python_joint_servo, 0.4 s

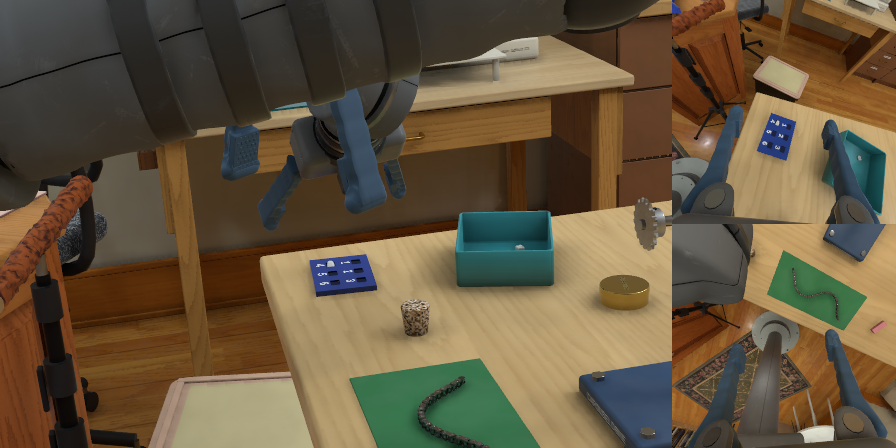R joints 101 38 -84 122 -116 119 -142, 399 -115 215, 0 0 -100, 12 -99 0, 124. L joints 93 5 -111 83 119 -140 20, 598 118 94, 33 68 -65, 92 -37 8, 124. Camera -52 -780 468, 55 76 -34, 79 -61 -8
right.servo_j([1.767, 0.660, -1.461, 2.124, -2.018, 2.073, -2.477])
right.gripper.move(0.124)
left.servo_j([1.629, 0.091, -1.932, 1.443, 2.073, -2.442, 0.351])
left.gripper.move(0.124)

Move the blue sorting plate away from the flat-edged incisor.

left.servo_j([1.519, 0.118, -1.916, 1.476, 1.860, -2.422, 0.172])
